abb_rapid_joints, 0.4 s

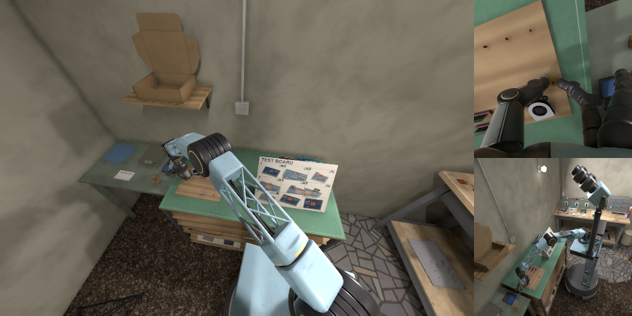R joints -55 69 5 58 -5 53 -16, 531 737 850, 0 0 -100, 25 97 0, 12, tips 0 -18 176, 30 115 164, 0 17 178, -30 117 164. Torso joints 590. Base. Head 15 48. Camera 16 224 1740, 65 17 -74, 26 -97 0
MoveAbsJ [-55.1,69.0,4.9,58.1,-5.5,53.3,-15.6], vmax, fine, tool0;
g_MoveTo 11.7;
Set_thumb [0.0,-18.3,175.9];
Set_index [30.3,115.3,164.4];
Set_middle [0.0,16.7,178.2];
Set_ring [-30.3,116.7,163.8];
Set_torso [590.3];
Set_base [0.0,0.0,0.0];
Set_head [14.9,47.9];

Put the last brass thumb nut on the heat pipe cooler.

MoveAbsJ [-55.0,68.4,5.0,58.6,-5.4,53.2,-15.6], vmax, fine, tool0;
g_MoveTo 0.0;
Set_thumb [0.0,-13.7,174.9];
Set_index [30.3,106.3,170.0];
Set_middle [0.0,10.2,176.3];
Set_ring [-30.3,106.4,169.7];
